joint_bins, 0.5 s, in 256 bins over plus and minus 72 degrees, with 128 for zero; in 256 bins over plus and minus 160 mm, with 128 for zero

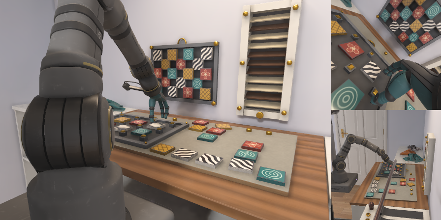R joints -43 23 -22 103 -17 22 38, 534 187 72, 1 0 -100, 100 2 1, 66, tips 13 0 105, 18 79 105, 4 78 106. Torso joints 477. Base. Camera -114 -268 270, 82 53 -21, 54 -84 -1

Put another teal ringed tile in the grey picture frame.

184 114 156 145 159 119 69 210 128 128 128 128 128 128 128 128 128 128 128 128 128
